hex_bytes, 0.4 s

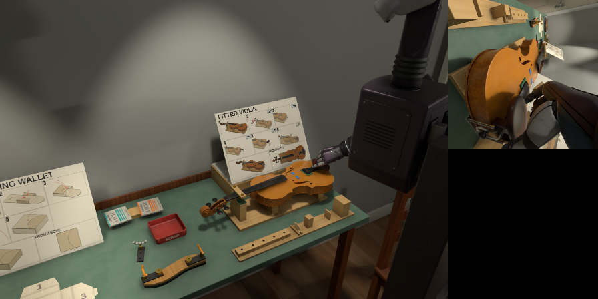R 404 780 1268, -28 74 61, -91 0 -42, 49, tips 13 -3 104, 13 81 106, 5 36 61, -8 34 52, -18 33 47. Base. Camera 903, -1 49 87, 100 1 0

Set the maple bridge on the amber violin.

7757F07288008008006558008008008008008008008008008017FB82D7F680480D800800800
